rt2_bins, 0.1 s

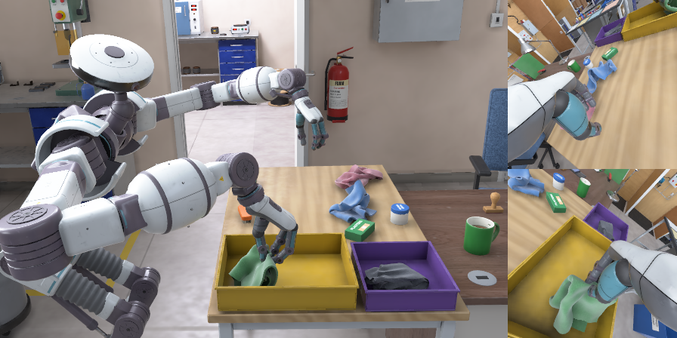R 625 -413 98, -17 0 -99, 98 -1 -17, 0, tips 16 42 153, 31 59 154, 6 63 155. L 781 278 156, 0 0 -100, -64 76 0, 41, tips 21 -27 153, 30 -88 155, 6 -88 154. Base. Camera 621 -1490 757, -3 93 -37, 100 2 -3

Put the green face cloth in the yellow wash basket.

0 130 128 129 128 128 128 255 128 128 128 128 128 128 128 128 128 128 128 128 128 128 128 168 128 128 128 128 128 128 128 128 128 128 128 128
